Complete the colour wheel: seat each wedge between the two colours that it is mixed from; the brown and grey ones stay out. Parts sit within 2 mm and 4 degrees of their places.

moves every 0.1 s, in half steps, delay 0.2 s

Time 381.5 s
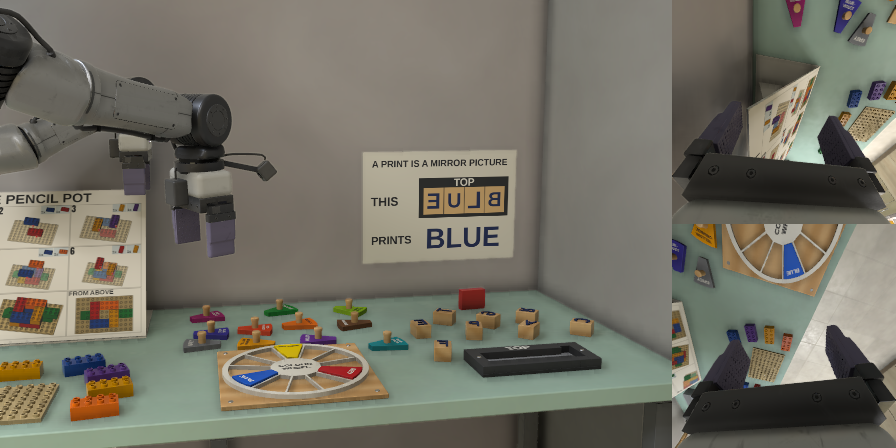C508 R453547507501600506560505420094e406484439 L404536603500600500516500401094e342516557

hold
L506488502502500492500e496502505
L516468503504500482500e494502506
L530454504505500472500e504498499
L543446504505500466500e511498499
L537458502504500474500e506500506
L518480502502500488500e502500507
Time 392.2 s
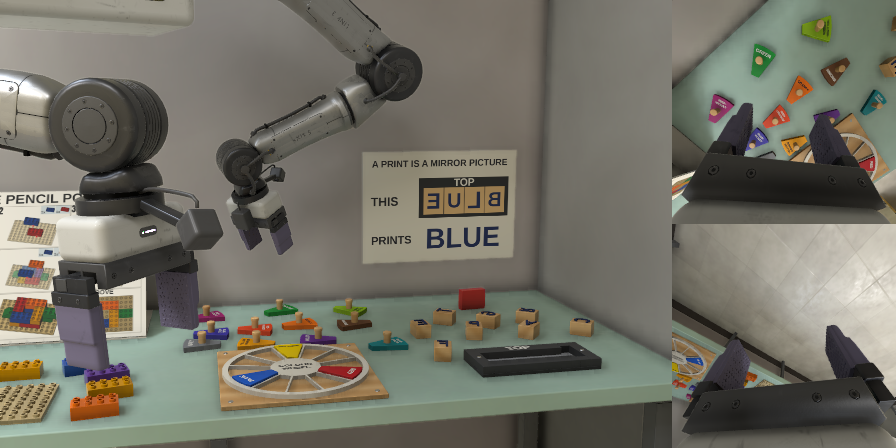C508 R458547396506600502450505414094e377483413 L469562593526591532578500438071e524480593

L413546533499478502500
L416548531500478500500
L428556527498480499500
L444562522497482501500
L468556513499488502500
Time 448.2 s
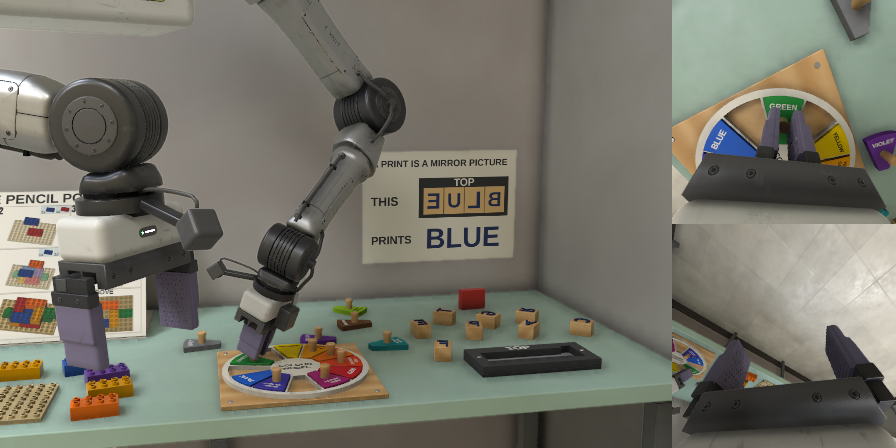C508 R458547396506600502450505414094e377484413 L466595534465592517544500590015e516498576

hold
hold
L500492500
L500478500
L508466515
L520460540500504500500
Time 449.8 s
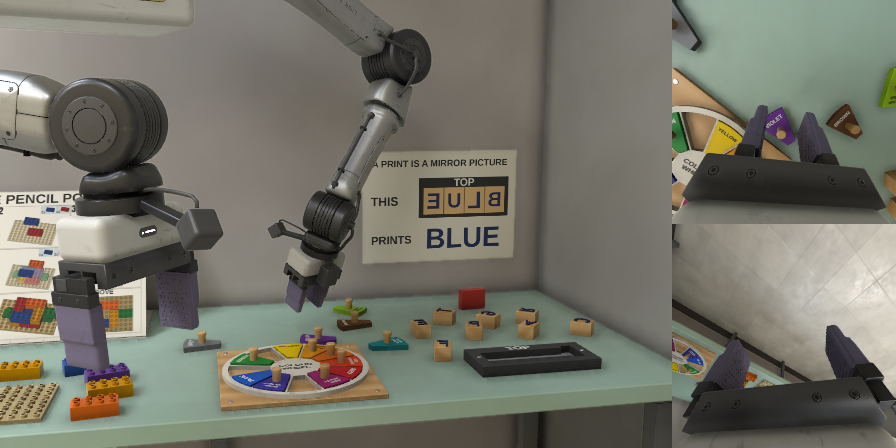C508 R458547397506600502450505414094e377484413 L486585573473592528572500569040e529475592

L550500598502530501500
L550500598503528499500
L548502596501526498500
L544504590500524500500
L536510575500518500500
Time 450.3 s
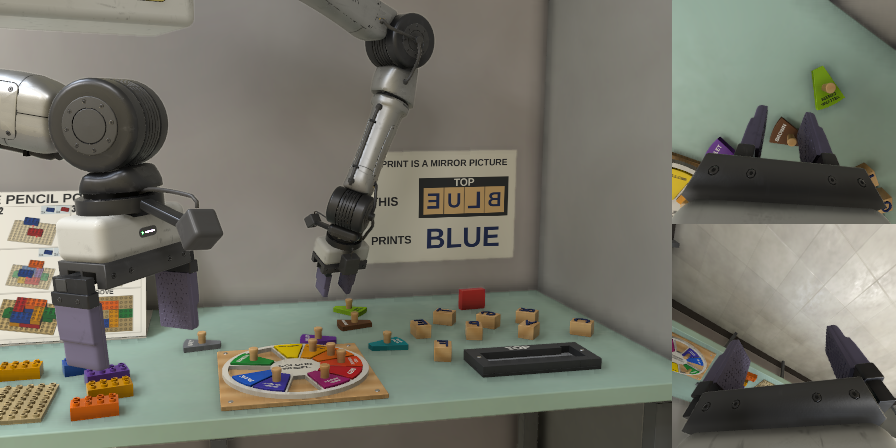C508 R458547396506600502450505414094e377484413 L501585603483592535589500545040e531466597

L527516553500510500500
L514518528500504500500
L505514510
L500508500
L501504498e502506492
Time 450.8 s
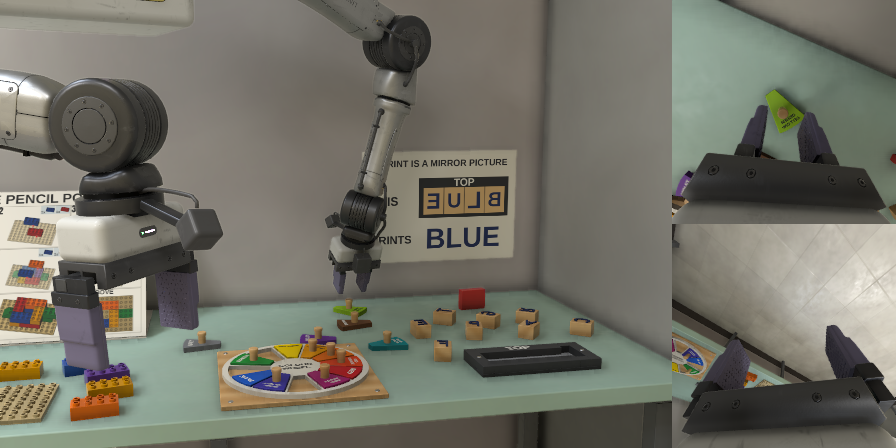C508 R458547396506600502450505414094e377484413 L508589617486592536594500534040e530466599

hold
hold
hold
L499508504500500500486
L498518506
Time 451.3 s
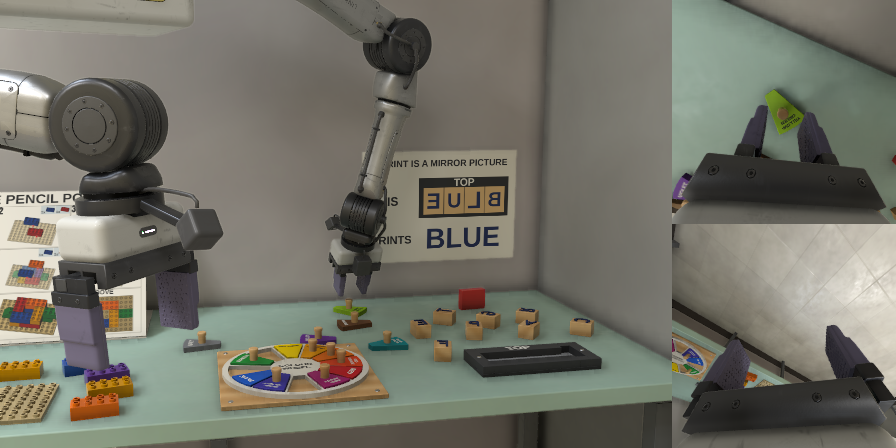C508 R458547396506600502450505414094e377484413 L508590617487592537594500534040e530467598

L496526507
L496526505
L499520504
L500514500
L500508500
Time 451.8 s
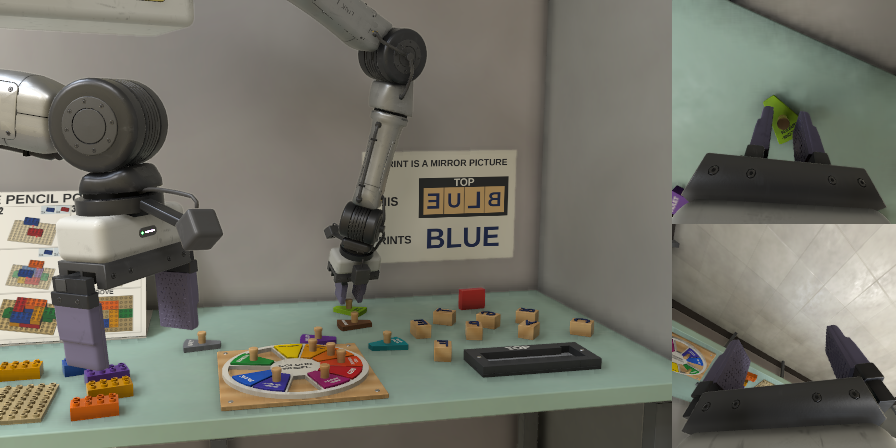C508 R458547396506600502450505414094e377484413 L508595619486592537594500534026e528472597

hold
hold
L500500500500500500474
hold
hold
hold
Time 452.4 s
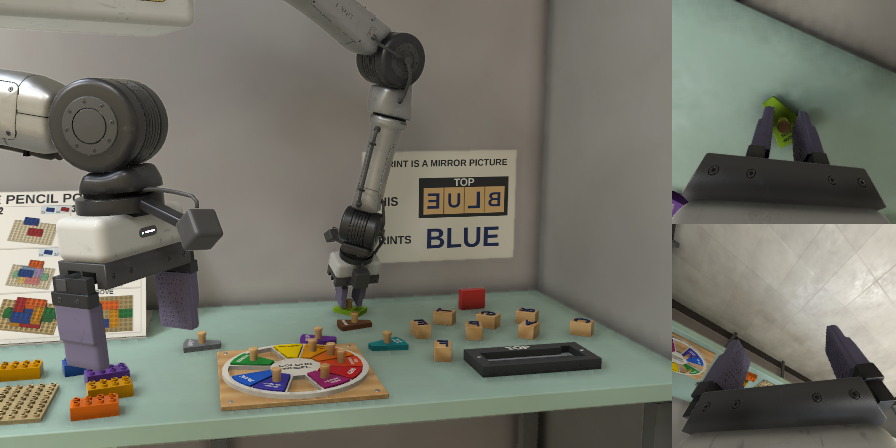C508 R458547396506600502450505414094e377484413 L508597619487592537594500534026e527474597

hold
hold
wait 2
L500484500
L501468498500502500500
L497452489500506500500
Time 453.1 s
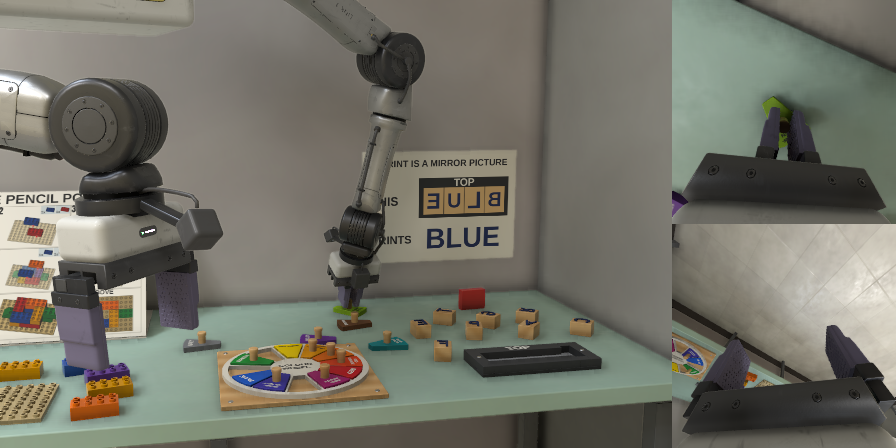C508 R458547396506600502450505414094e377484413 L508597619487592537594500534014e527474597

L490444478500514500500
L488456471500524500500
L488476471500532500500
L488488471500536500500
L490494473500538500500
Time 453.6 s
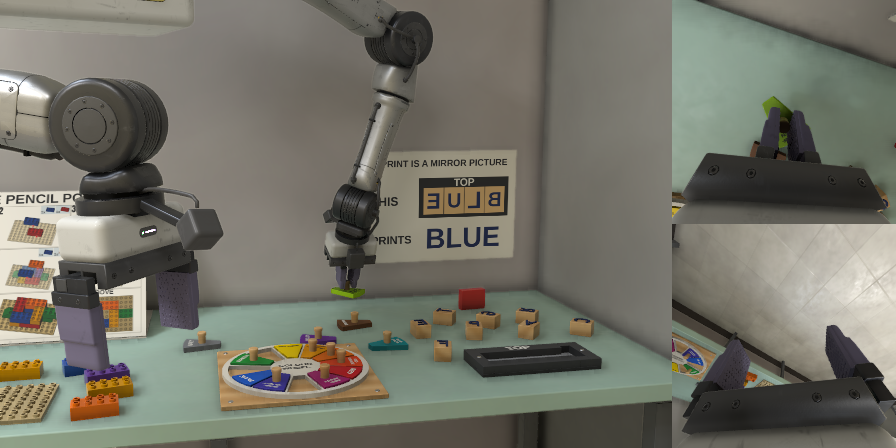C508 R458547396506600502450505414094e377484413 L506585615491592538597500524014e531463599

L491496476500538500500
L491498476500536500500
L491498476500536500500
L491500476500536500500
L491500476500536500500
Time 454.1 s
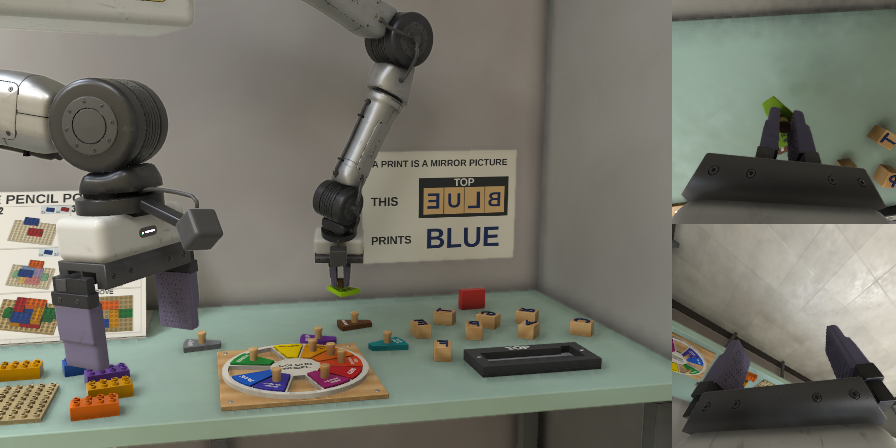C508 R458547396506600502450505414094e377484413 L503583608504592539599500489014e531465599

L490500473500538500500
L492500474500538500500
L492500474500536500500
L492500474501536498500e498516487
L489500475500536500500
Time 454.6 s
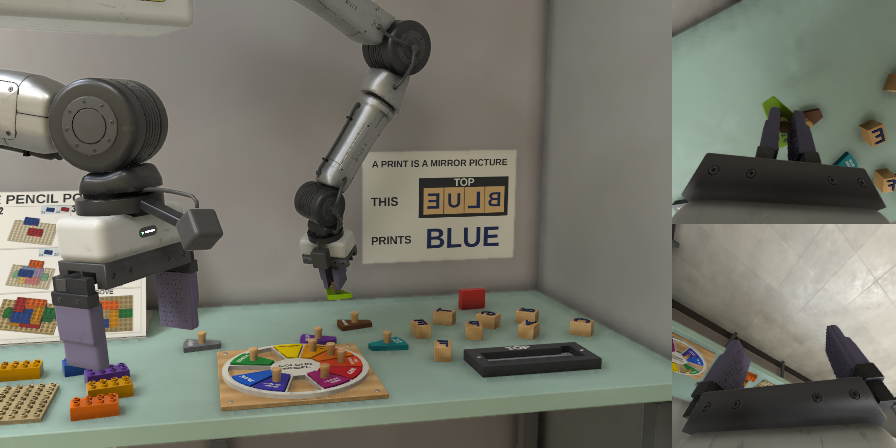C508 R458547396506600502450505414094e377484413 L501583601517592535589500455014e530469597

L492500474500536500500
L491500476500536500500
L490500473500536500500
L490500472500538500500
L490500472500538500500
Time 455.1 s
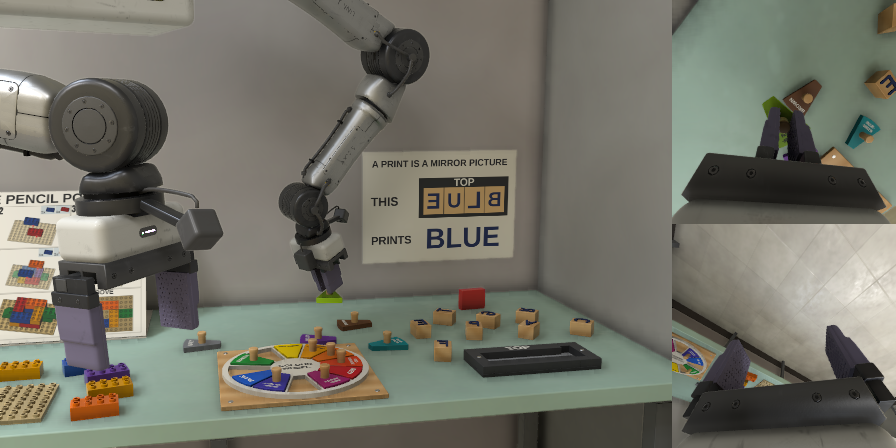C508 R458547396506600502450505414094e377483413 L499583595527592528571500430014e529473595

L489500475500536500500
L489500475498536499500
L492500474498536499500
L490500472500536500500
L490500472500536500500
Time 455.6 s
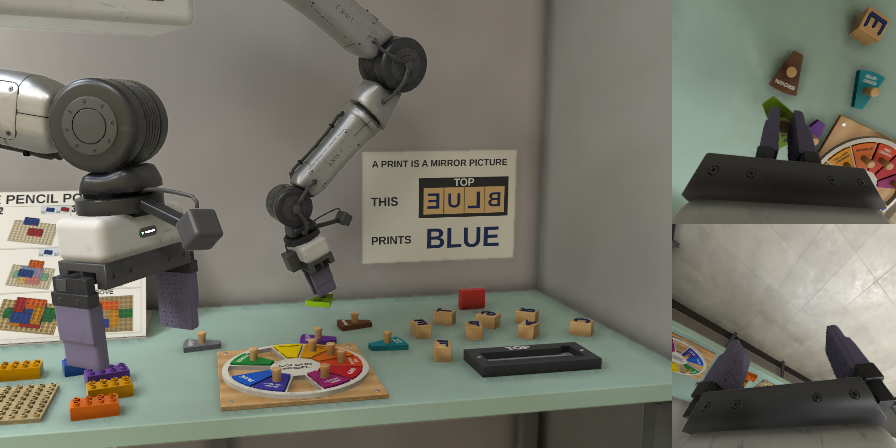C508 R458547396506600502450505414094e377483413 L496583586536592515539500408014e528476593

L488500473500538500500
L487500475500538500500
L490500473500536500500e503512484
L490500472500536500500
L488500471500536500500
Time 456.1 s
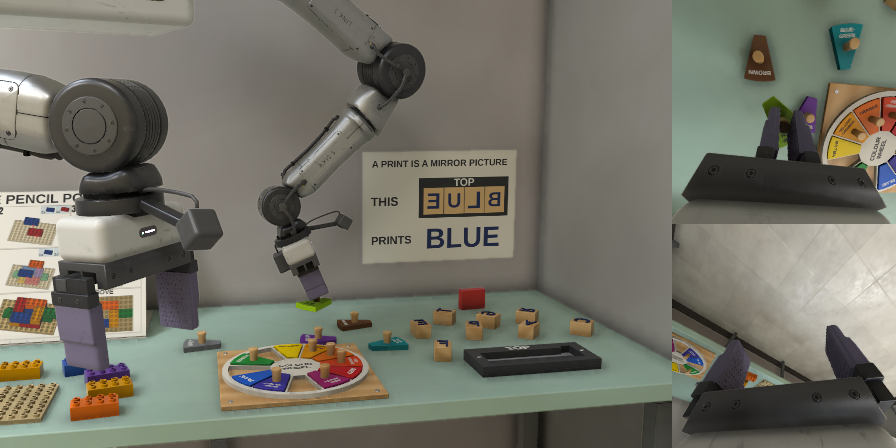C508 R458547396506600502450505414094e377483413 L493583580539592503508500400014e527479591

L487500475500536500500
L487500475500538500500
L488500473500538500500
L488500473500536500500
L488500473500536500500
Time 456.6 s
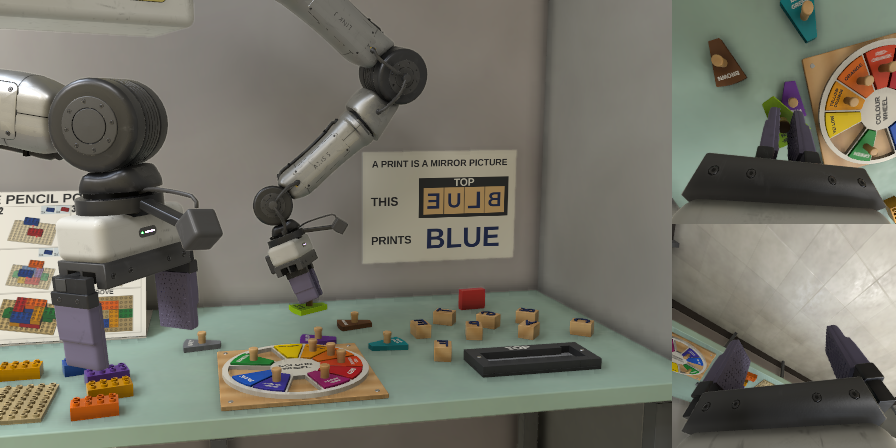C508 R458547396506600502450505414094e377484413 L490583572538592490474500403014e528481587

L488500473500536500500
L488500473500536500500
L487500475500536500500
L487500475498538499500e507502479
L485500474500538500500
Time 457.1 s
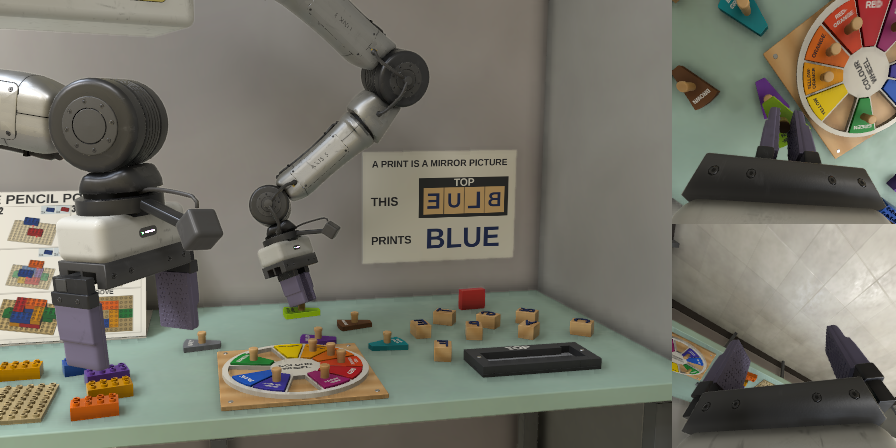C508 R458547396506600502450505414094e377484413 L486583565532592478442500418014e528482584

L486500472500536500500
L486500472500536500500
L487500475500536500500
L487500475500536500500
L487500475500538500500
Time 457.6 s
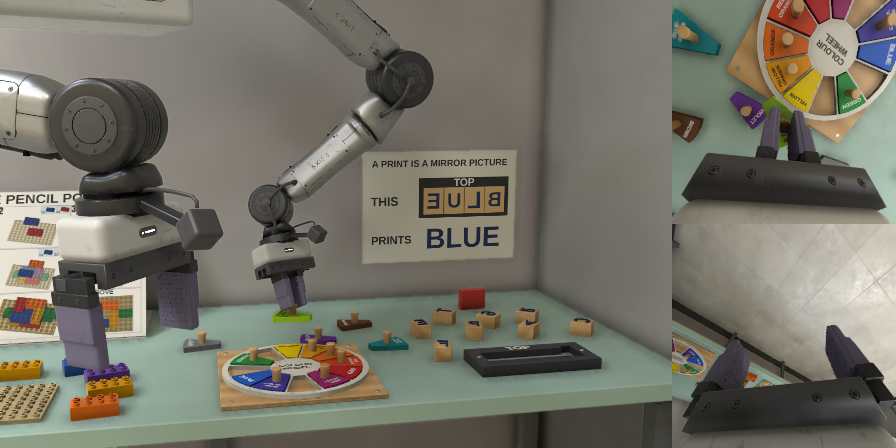C508 R458547396506600502450505414094e377484413 L482583557521592467416500446014e530483579

L485500474499538502500
L485500474499536502500
L485500474500536500500e504500493
L482502471500536500500e503502491
L478510463500532500500
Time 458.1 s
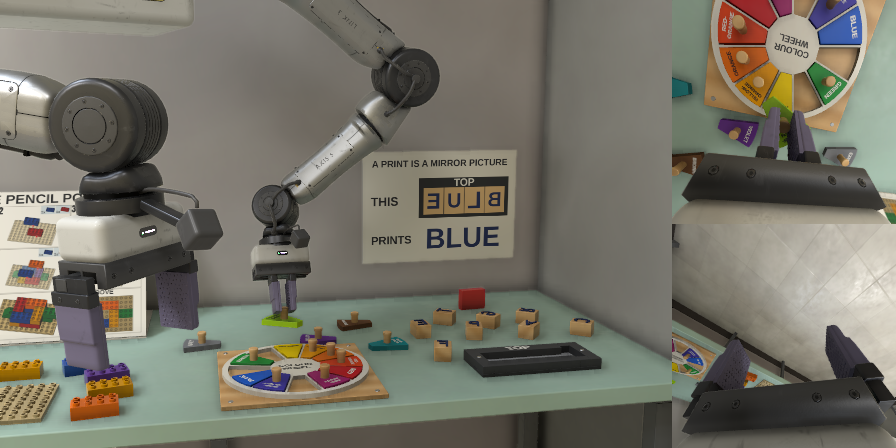C508 R458547396506600502450505414094e377484413 L478583550508592462402500479014e532483574

L478520453500528500500
L483530463500518500500
L491536482
L496528494
L499514497
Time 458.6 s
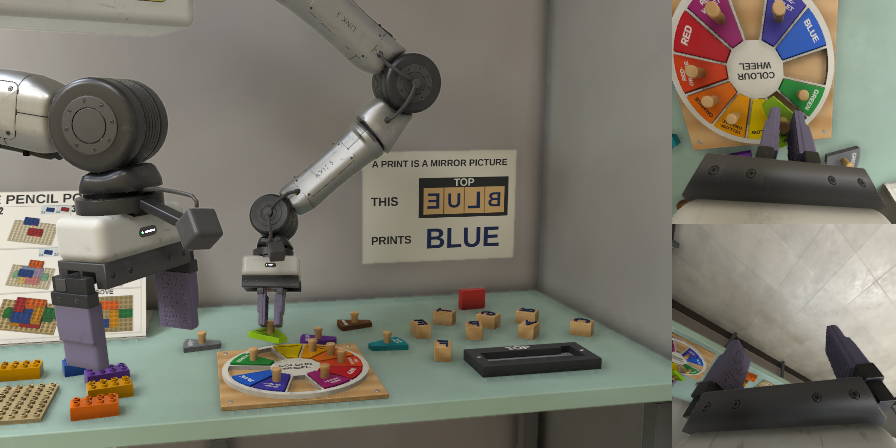C508 R458547396506600501450504414094e377484413 L473587540498592461400500506014e531487568

hold
L502502501
hold
hold
hold
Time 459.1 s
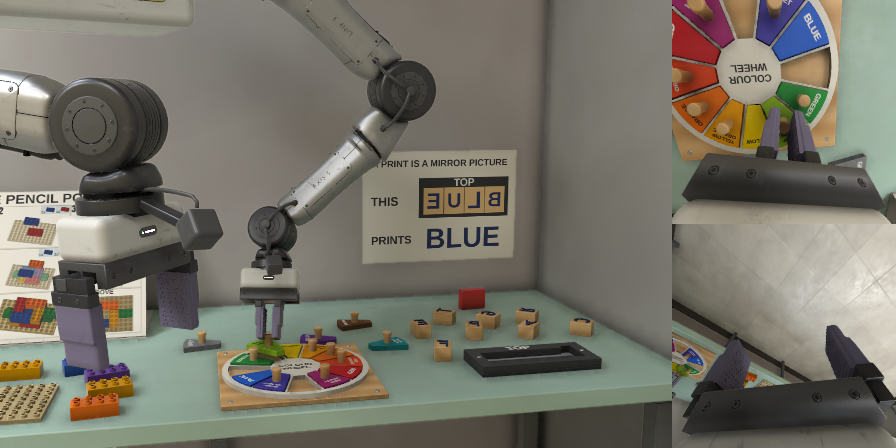C508 R458547396506600502450505414094e377484413 L473591539497592461400500506014e529489566

L499502502
L499504502
L499506502
L499508502
L498510499
L498510499
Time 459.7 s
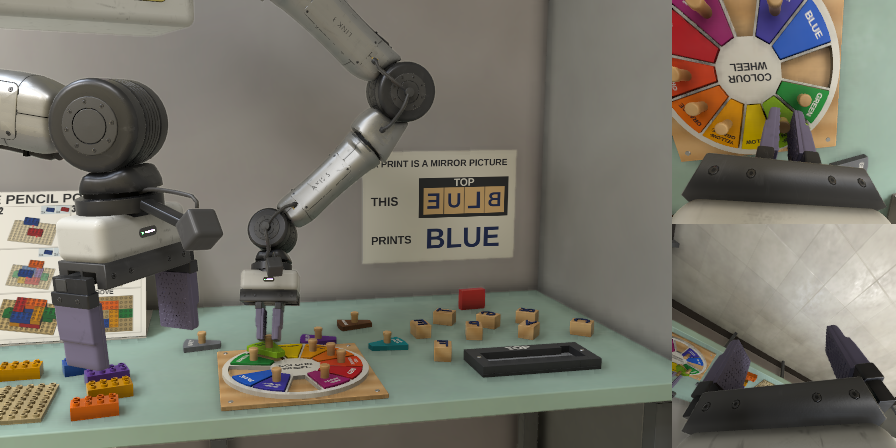C508 R458547396506600502450505414094e377484413 L473592540498592461400500506014e529490566

L500508500
L500506500
L500504500
hold
hold
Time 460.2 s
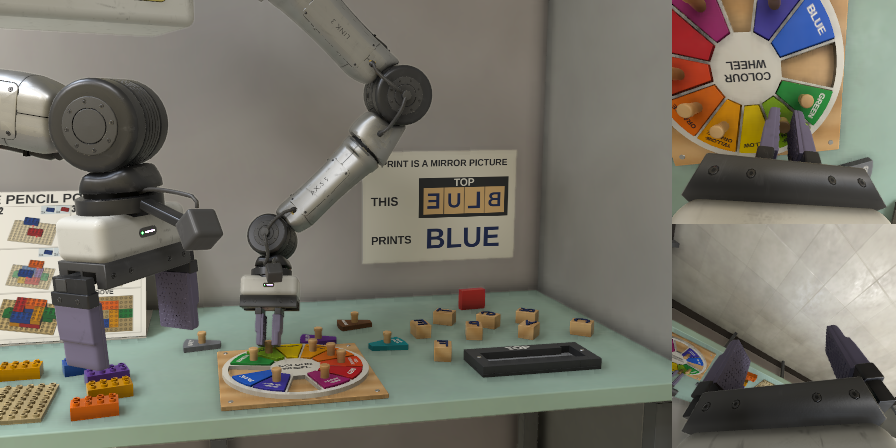C508 R458547396506600502450505414094e377484413 L473594540497592461400500506014e528491566

L500500500500500500512
hold
hold
hold
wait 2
L500498500
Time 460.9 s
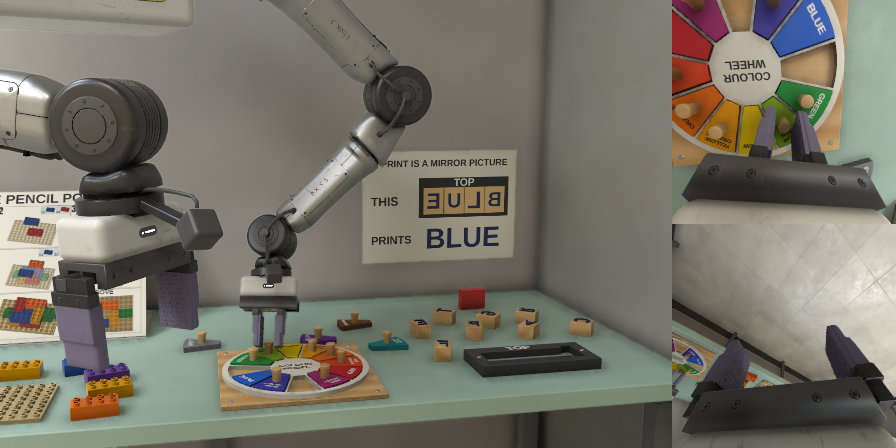C508 R458547396506600502450505414094e377484413 L472595540497592461400500506023e527491566

L500484500
L504470506500498500500
L519460525500492500500
L536460550500482500514
L550474571500472500500
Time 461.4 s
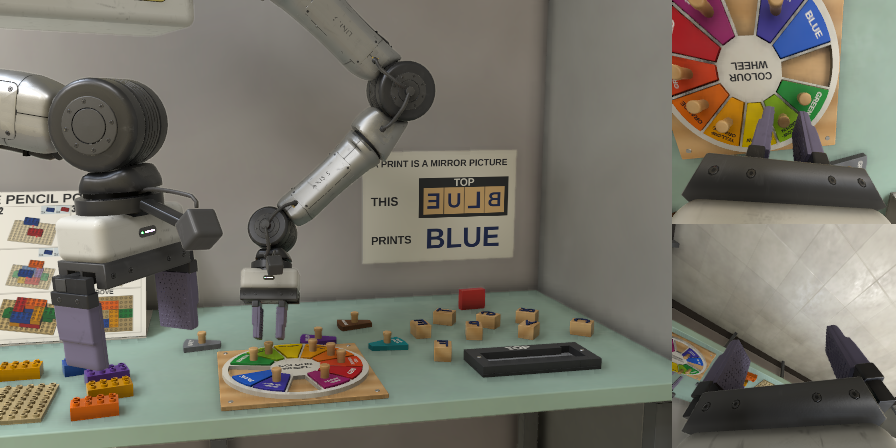C508 R458547396506600502450505414094e377484413 L473590541498592461400500505026e529489567

L556490579500466500500e508464551
L558502580500464500500
L555506575502464501500
L543512561502474501500
L529518541500484500500
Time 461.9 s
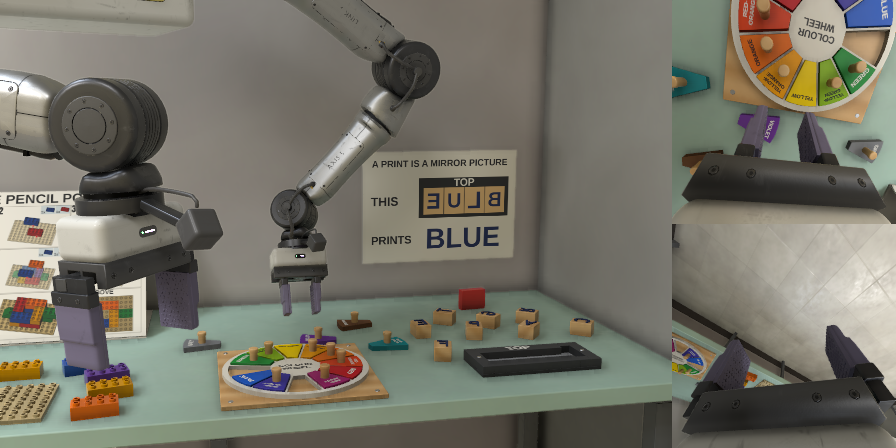C508 R458547396506600502450505414094e377484413 L486586558508592462402500480040e533479580

L513518517
L503512505
L500506500
hold
L500502500
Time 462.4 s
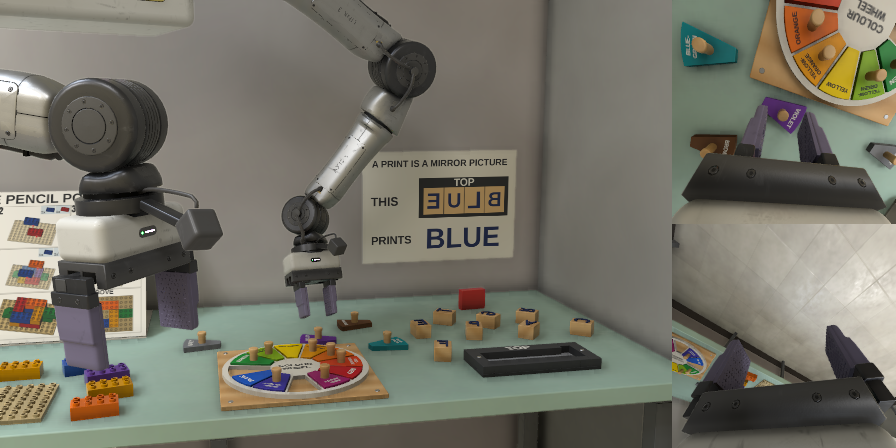C508 R458547396506600502450505414094e377484413 L493589568513592464406500466040e531478585

hold
L500500500
hold
L500500500500500500486
L501508496
L502518494
L502524494
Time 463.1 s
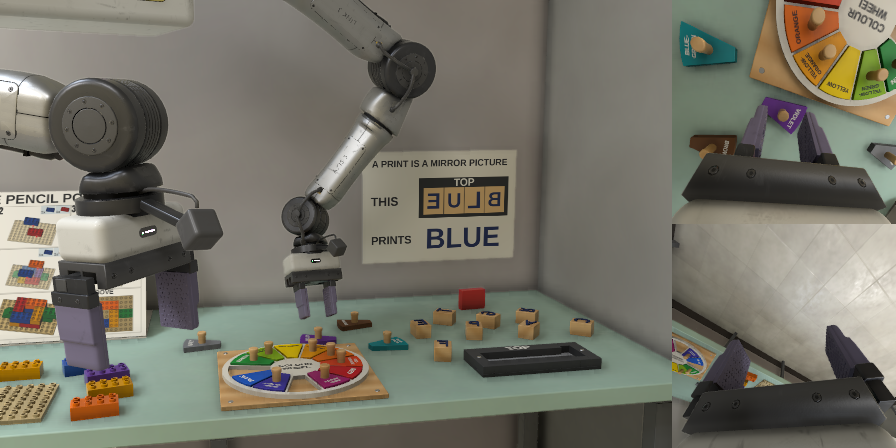C508 R458547396506600502450505414094e377484413 L493590568513592464406500466040e531478584

L501526496
L501522498
L500514500
L498506499
hold
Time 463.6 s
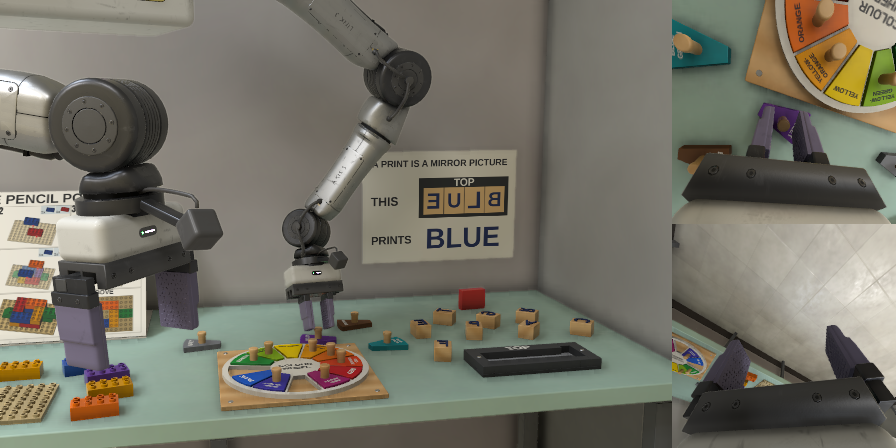C508 R458547396506600502450505414094e377484413 L493596566513592464406500466026e529483583

L500500500
L502500501501500498474
hold
hold
hold
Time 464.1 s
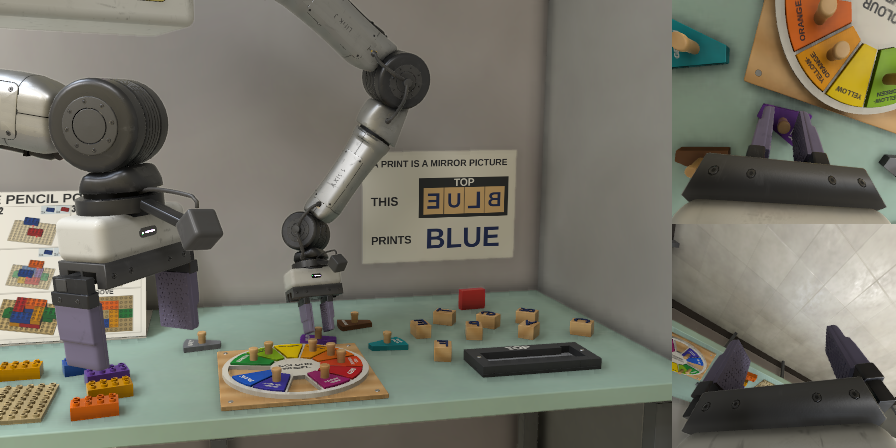C508 R458547396506600502450505414094e377484413 L493596566513592464406500466026e528483582

hold
hold
hold
hold
L500484500
L499468497500498500500
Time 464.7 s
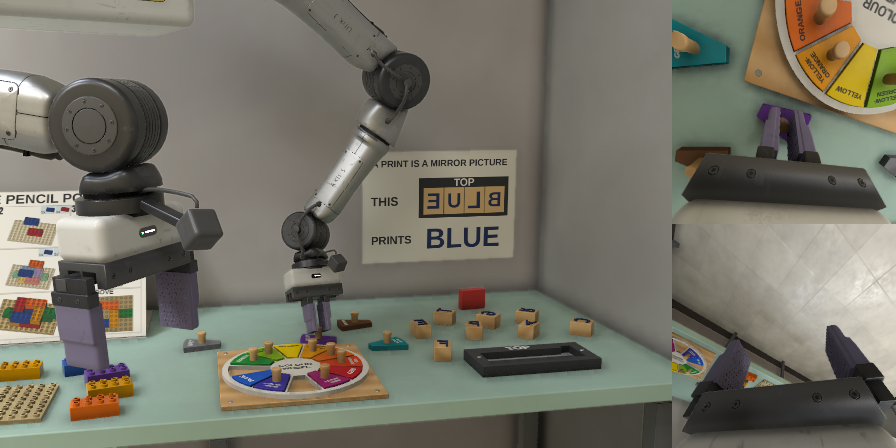C508 R458547396506600502450505414094e377484413 L493596566513592464406500466014e528483582

L500452487500492500500
L501444473500486500500e522466503
L499456464499476502500e516478495
L498474461499466502500
L498486461500462500500
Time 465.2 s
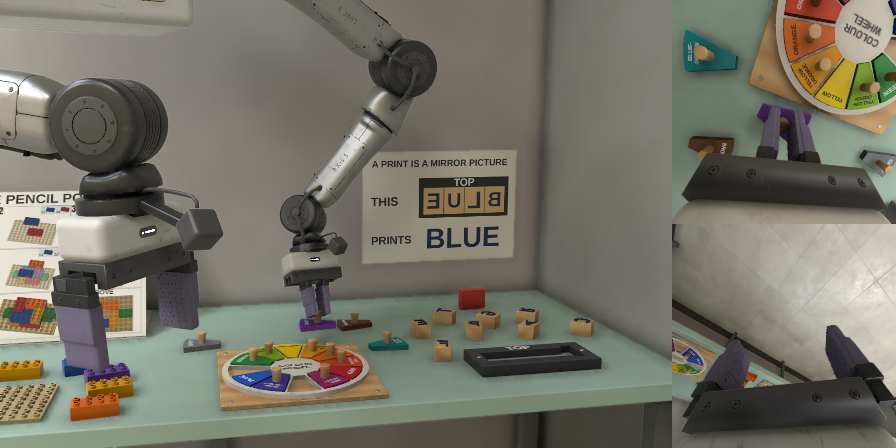C508 R458547397506600502450505414094e377484413 L493587564515592465408501461014e532477584

L498492461500464500500
L500498460498464499500
L499500460498462499500
L497500463500462500500
L497498463500464500500
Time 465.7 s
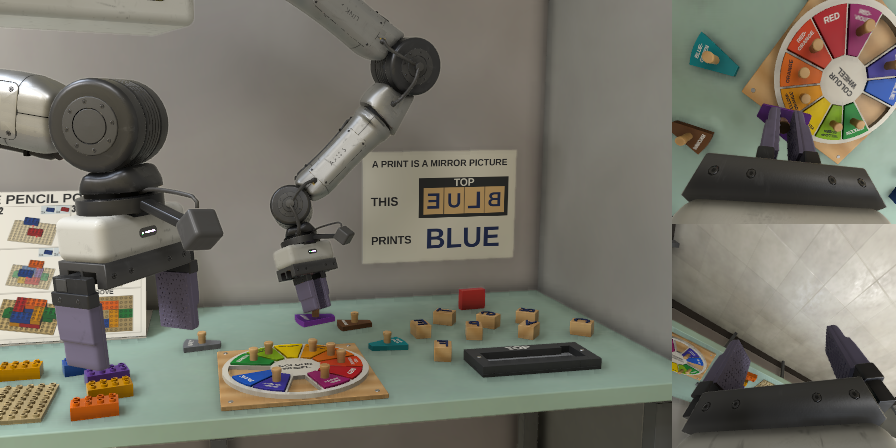C508 R458547396506600502450505414094e377483413 L493583554524592471423500436014e532478581

L500498462500464500500
L498500461500462500500
L498502461500462500500
L498500461500462500500
L498500461500462500500e492522474
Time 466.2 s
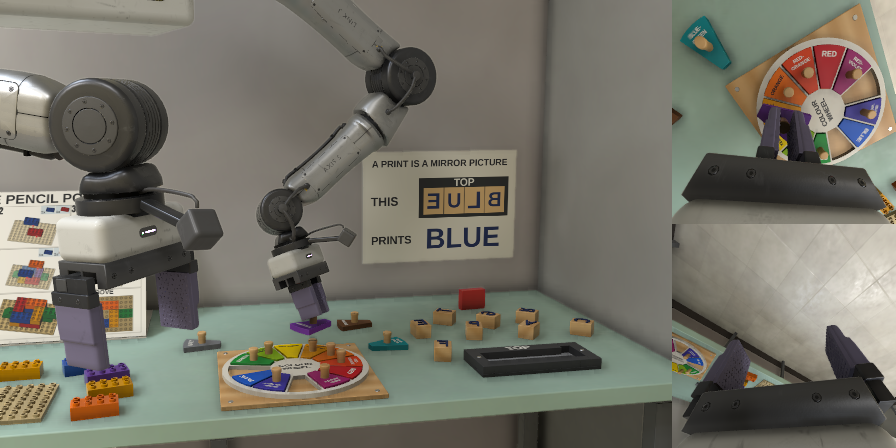C508 R458547396506600502450505414094e377483413 L492583544533592481451500413014e530484577

L497500463500464500500
L498500461500464500500
L495500463500462500500
L497500463500462500500
L495500463500464500500
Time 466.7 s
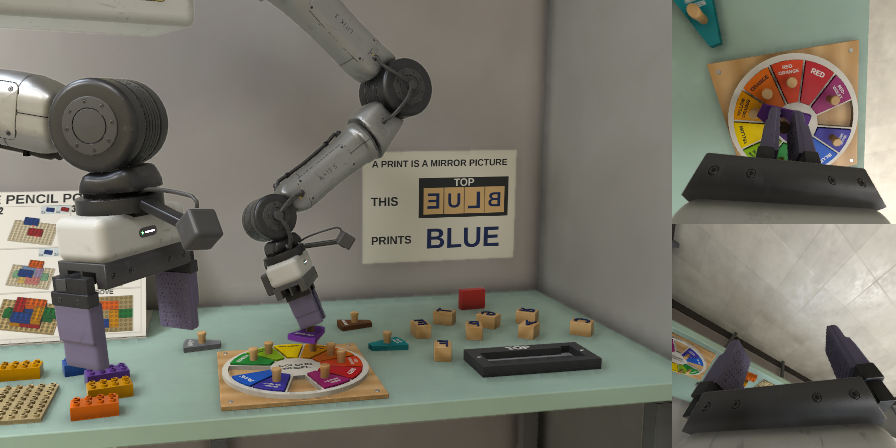C508 R458547396506600502450504414094e377484413 L492583533538592494484500401014e527490571

L495500463500464500500
L495500463500462500500
L495500463500462500500
L495502463500464500500
L496510454500468500500
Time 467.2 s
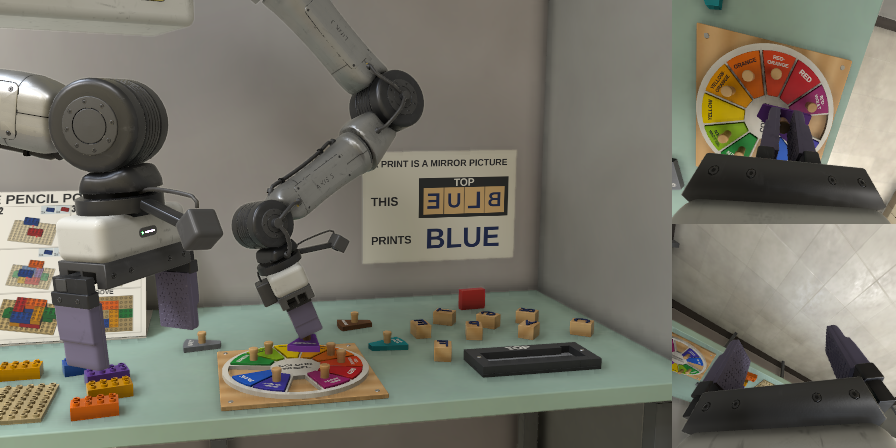C508 R458547396506600502450505414094e377484413 L490583522537592509524500403014e523496565

L496518448500472500500
L497530459500482500500
L497536478
L498528493
L501514498
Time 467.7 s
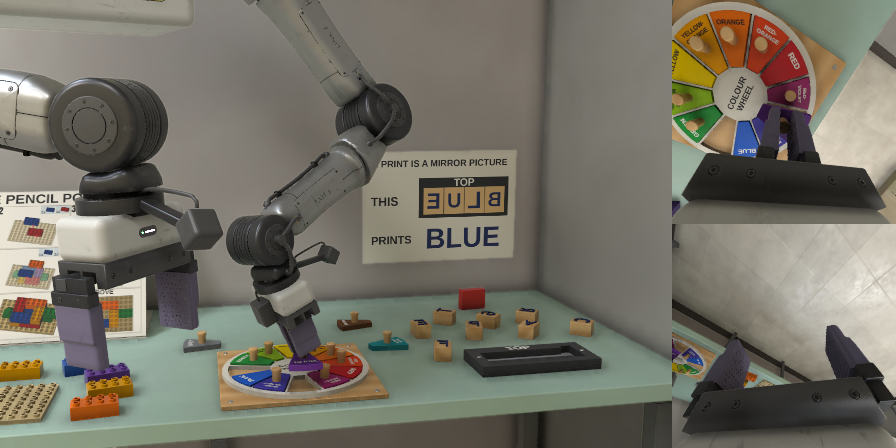C508 R458547396506600501450504414094e377484413 L489587510533592519549500413014e516502557

L500506500
hold
hold
L500500500
hold
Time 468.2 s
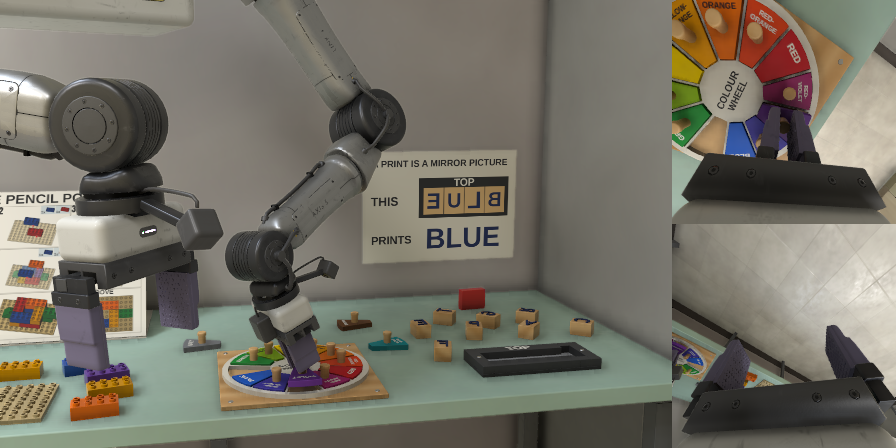C508 R458547396506600502450505414094e377484413 L489591509533592519549500413014e514504555

hold
L500502500
L500504500
L498506499
L500508500
L500510500
L500510500
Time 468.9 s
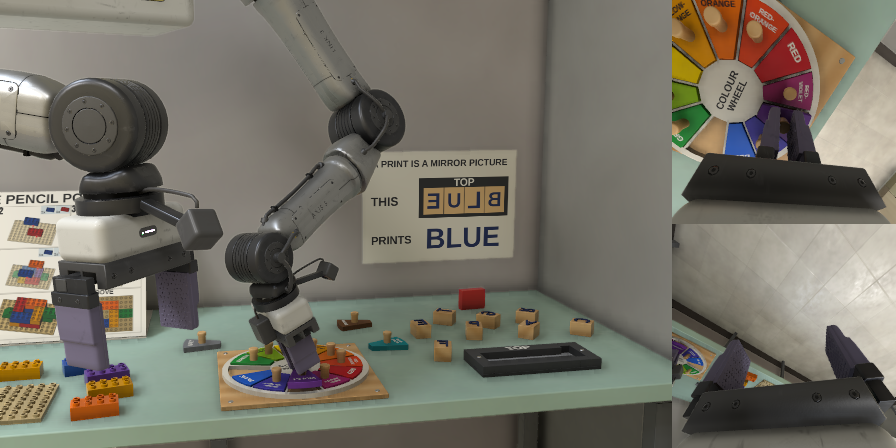C508 R458547396506600502450505414094e377484413 L489592509533592519549500413014e514504555

L500508500e501500492
L500506500
L501504498
L500502500
hold
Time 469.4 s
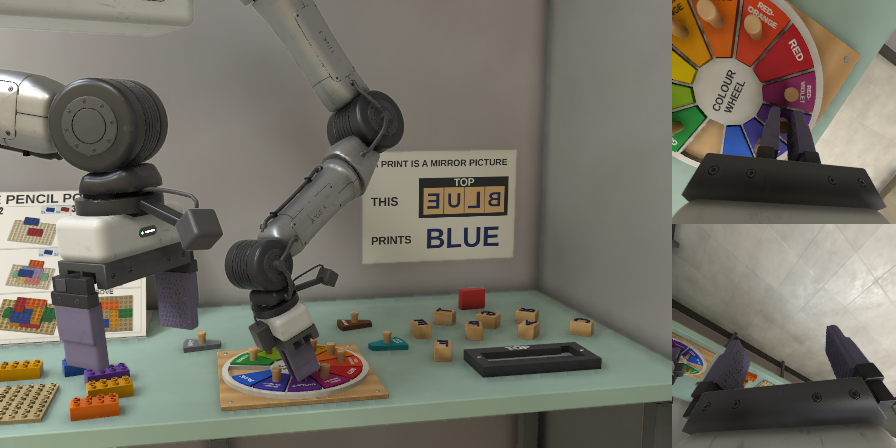C508 R458547396506600502450505414094e377484413 L489594509534592519549500413014e513505554

hold
L500500500500500500513
hold
hold
hold
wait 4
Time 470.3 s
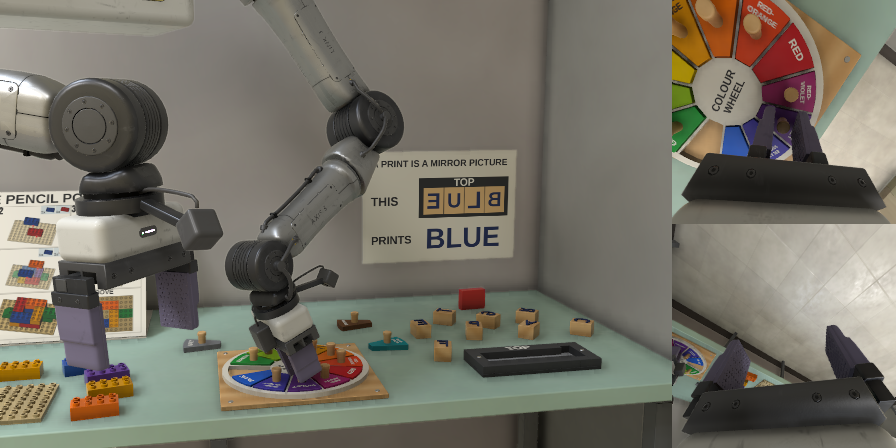C508 R458547396506600502450505414094e377484413 L489595509534592519549500413024e513505554

L500494500
L500482500
L508468509
L518458527500498500500
L532464549500494500514
L546480570500488500500
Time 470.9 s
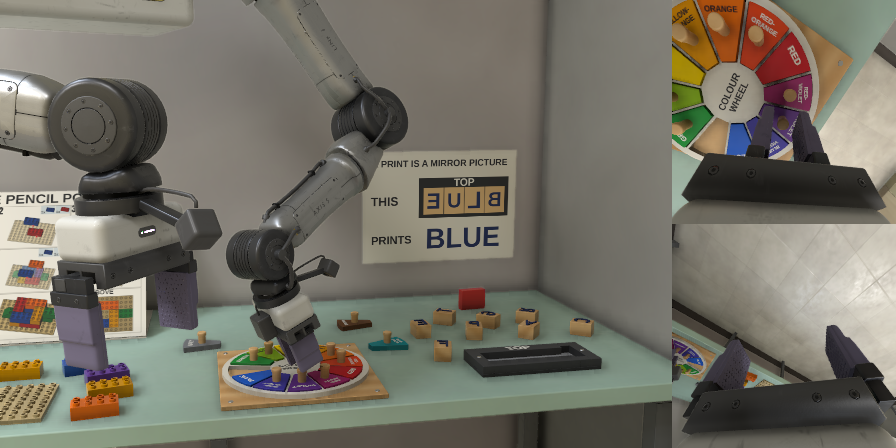C508 R458547396506600502450505414094e377484413 L490589510533592519549500413027e515503555

L553494581500482500500
L557500584500480500500
L555500581500482500500
L555500583500482500500
L555500583500482500500
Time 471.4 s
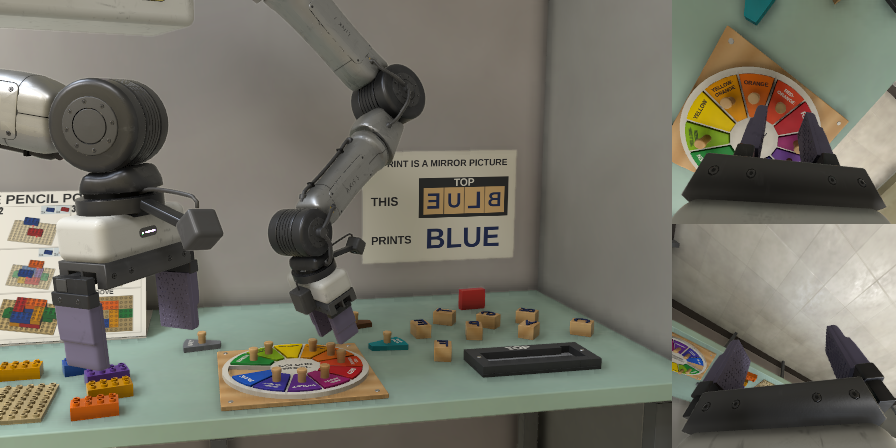C508 R458547396506600502450505414094e377484413 L503586530530592523561500421041e524493570

L555500583502482501500
L554502579500482500500
L552504574500484500500
L541510562500488500500
L526516542500494500500
